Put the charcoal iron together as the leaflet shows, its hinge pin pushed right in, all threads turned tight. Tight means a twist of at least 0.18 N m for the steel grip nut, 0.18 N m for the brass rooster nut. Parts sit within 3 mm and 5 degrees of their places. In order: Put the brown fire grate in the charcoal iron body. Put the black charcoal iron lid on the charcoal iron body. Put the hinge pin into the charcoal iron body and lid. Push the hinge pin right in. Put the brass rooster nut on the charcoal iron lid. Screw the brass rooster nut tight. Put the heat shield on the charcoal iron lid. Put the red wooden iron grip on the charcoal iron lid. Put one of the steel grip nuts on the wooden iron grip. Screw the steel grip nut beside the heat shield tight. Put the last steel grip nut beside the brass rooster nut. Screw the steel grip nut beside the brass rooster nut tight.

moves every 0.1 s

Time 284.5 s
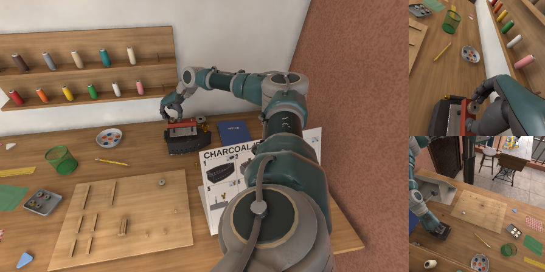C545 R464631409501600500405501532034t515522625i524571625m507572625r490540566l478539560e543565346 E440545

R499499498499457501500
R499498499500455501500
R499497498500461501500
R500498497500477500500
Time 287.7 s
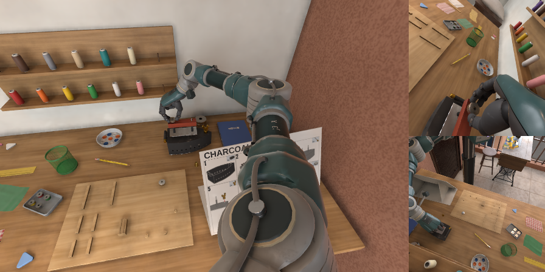C545 R463631409500600500400500503018t514531624i524564626m506565625r490540559l479539554e537569347 E440545

R501500498500531500500t502512496r500501498l500501498
R501500498500531500500i498490497m500493498r500501498
R501500498500531499500t503512497
R502499498501531499500
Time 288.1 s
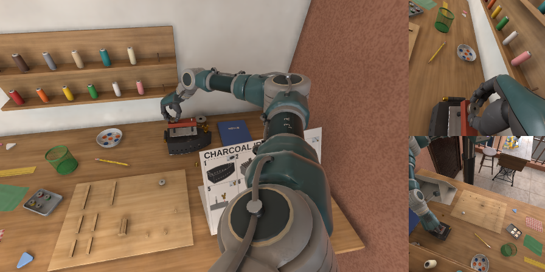C545 R463631409500600500410500544018t515531624i524564626m506564625r490541557l479540552e544565345 E440545

R502500498501531500500r499501499l500501499
R502500498501531500500
R501500498501531500500
R501499498501531499500
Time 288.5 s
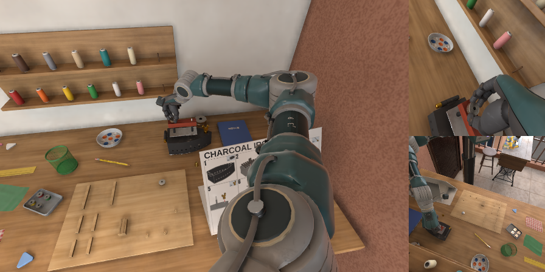C545 R463631409499600500436499577018t516531624i524564626m506564625r490542556l478541551e546564344 E440545

R501499499500531499500
R501499499500531499500t501510497m500495498r500501500l500501500e488502504
R501499499501531500500t500509497i498491497m500496498
R501499498501531500500
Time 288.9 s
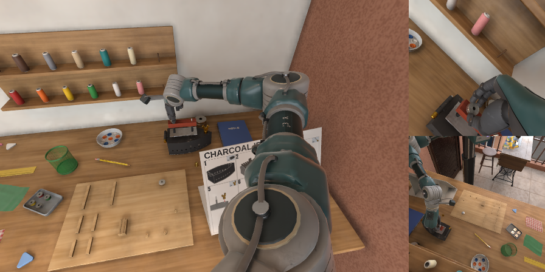C545 R463632409499600500474500596018t516530624i524563626m506563625r490543556l478542551e543565346 E440545

R501499498501531499500t500509498m500497499
R501498498500531499500i499492498
R501498498500530499500
R501498498500530500500
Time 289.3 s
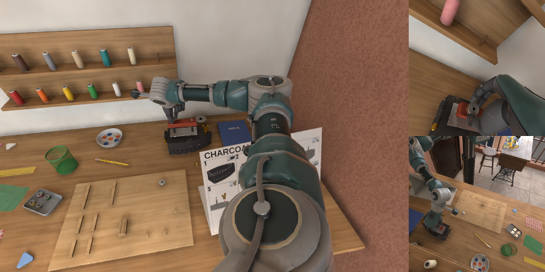C545 R463632409500600500516500599019t516530624i524563626m506564625r490543556l478542551e534568347 E440545

R501498499501530500500
R501498499501530500500
R501498498501530499500m500498499
R500498498500530499500t500510497
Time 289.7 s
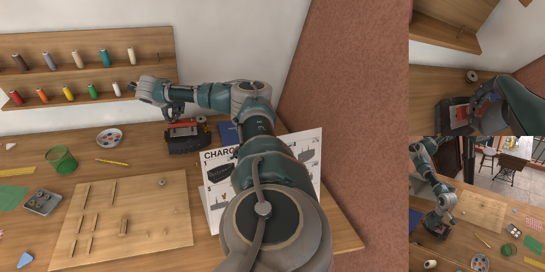C545 R463632409499600500555500583019t516529625i524563626m506563625r490543556l478542551e524572349 E440545

R500498498500528499500
R500498498500519500500
R501498498
hold
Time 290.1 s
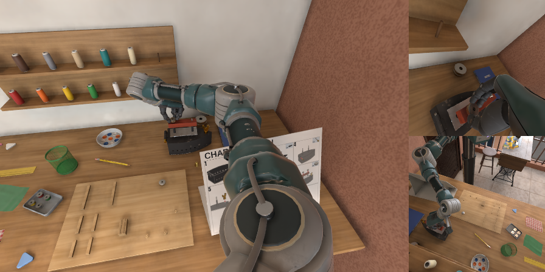C545 R463632408500600500576500565019t514529624i524562626m506564625r490543556l478542551e516574348 E440545

Rt502511497
Rt502512496i498492497m500497499
Rt501506499i499496499m500498500
Rt499500500i500500501m499500500
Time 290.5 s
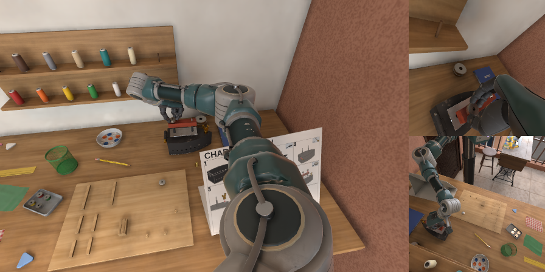C545 R463632408500600500576500565019t515529624i524563626m507563625r490543556l478542551e516574348 E440545

Rt500499500i500501500m500501500
Rt500499500i500502500m500502500
Rt500498500i500502499m501503500
Rt500497500i500503500m500504500
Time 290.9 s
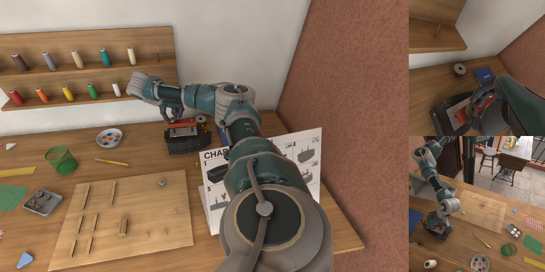C545 R463631409500600500576500565023t515527624i525565626m506565625r490543556l478542551e516574349 E440545

Rt500494500i500507500m500506500r500498503l501498502
Rt500496500i499506500r500497504l500499502
Rr500498506l501498506
Rl500500504
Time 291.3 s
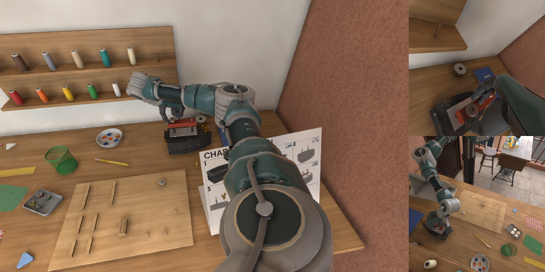C545 R463632409500600500576500565034t514522624i524571626m506571625r490540560l478540554e516574349 E440545

R500499498500490500500l500499502
R501499499500471500500r500500502l500500502e527490501
R503499499500457500500r500500502
R503499498500452500500r500500502
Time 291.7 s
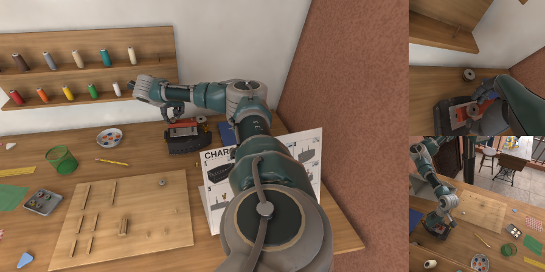C545 R463632409500600500557500582035t514522624i524572626m506571625r490540563l478540557e525571349 E440545

R502500497499450500500r500500502l501500502
R500499498499450501500
R500499499499451501500
R501499498499452501500l500499501
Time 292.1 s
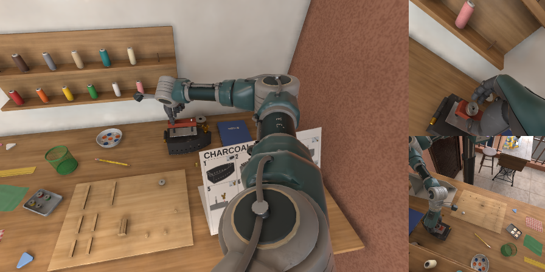C545 R463632409501600499484501599035t514522624i524572626m506571625r490540566l479540559e540566346 E440545

R501499498499454501500
R501499499500459501500
R500498499500462501500
R500498499499464501500
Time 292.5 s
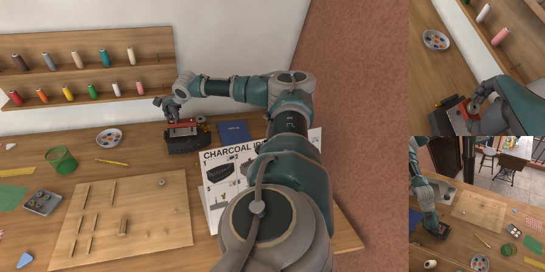C545 R463632409501600500432501573035t514522624i524572626m506571625r490540566l478539560e546564345 E440545

R500498499499465501500
R500499499500464501500
R500499499500462501500
R500498498500459501500
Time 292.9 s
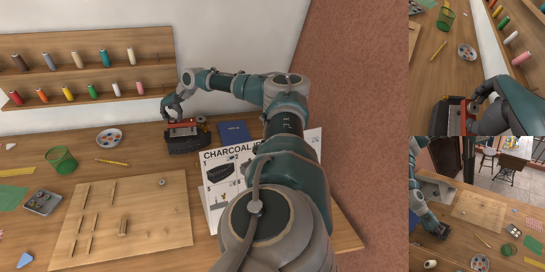C545 R464631409501600500405501532035t514522624i524572626m506571625r490540566l478539560e542566346 E440545

R500498498499456501500e461513509
R500498499500455501500
R499497499500461501500
R500499497500477500500
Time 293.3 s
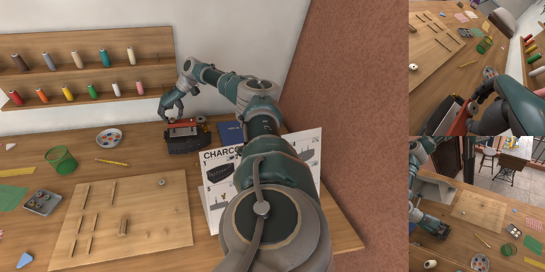C545 R463631409499600500403499475035t514522624i524572626m506571625r490540566l478539560e526571348 E440545

R501498497
hold
hold
R500501498t501502500i500497500m500499500
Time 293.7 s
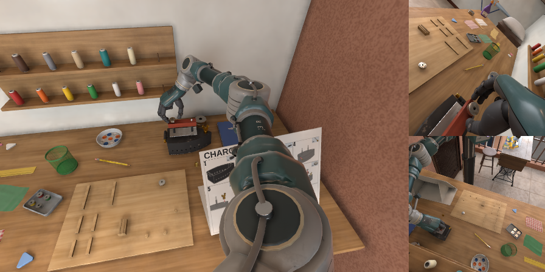C545 R464631409500600500405500468035t514522624i524572626m506571625r490540566l478539560e523571349 E440545

Rt501508500i500493500m500493500
R500501498t500505500m500490500
Rt500505500i500493500m500495500
Rt500504500i500498500m499500500
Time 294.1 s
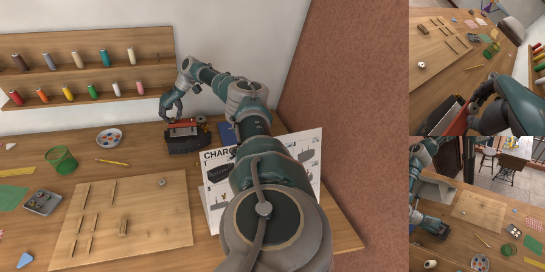C545 R463632409500600500405500468022t515528624i524565626m506565626r490540566l478539560e523571349 E440545

Rt500504500m500501500
Rt500502499i499496499m500497499
Rt501507498i499492498m500493498r500500498l501501498
Rt501512496i499488497m500490497r500500497
